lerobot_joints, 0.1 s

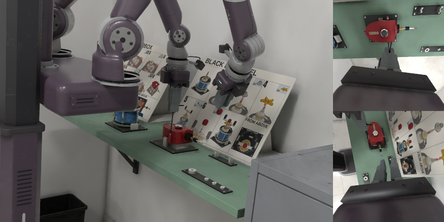R joints 26 21 26 111 59 45 12, 406 -210 190, 21 57 -79, 97 -6 22, 16. L joints -40 29 21 102 0 28 -153, 354 -53 140, 0 0 -100, -23 -97 0, 2. Torso joints 710. Base. Camera -615 -1272 511, 59 77 -24, 80 -59 8
{"right_j1.pos": 26.3, "right_j2.pos": 20.7, "right_j3.pos": 25.9, "right_j4.pos": 110.8, "right_j5.pos": 59.2, "right_j6.pos": 44.6, "right_j7.pos": 11.8, "right_grip.pos": 17, "left_j1.pos": -39.5, "left_j2.pos": 29.0, "left_j3.pos": 21.5, "left_j4.pos": 101.5, "left_j5.pos": -0.2, "left_j6.pos": 28.0, "left_j7.pos": -153.4, "left_grip.pos": 3, "t1.pos": 710.2, "forward.pos": 0.0, "left.pos": 0.0, "turn_left.pos": 0.0}

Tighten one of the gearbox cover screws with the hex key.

{"right_j1.pos": 26.3, "right_j2.pos": 20.7, "right_j3.pos": 26.0, "right_j4.pos": 110.8, "right_j5.pos": 59.3, "right_j6.pos": 44.6, "right_j7.pos": 11.8, "right_grip.pos": 17, "left_j1.pos": -39.6, "left_j2.pos": 28.1, "left_j3.pos": 21.4, "left_j4.pos": 101.9, "left_j5.pos": -0.3, "left_j6.pos": 28.6, "left_j7.pos": -138.0, "left_grip.pos": 0, "t1.pos": 710.1, "forward.pos": -0.1, "left.pos": 0.0, "turn_left.pos": 0.0}
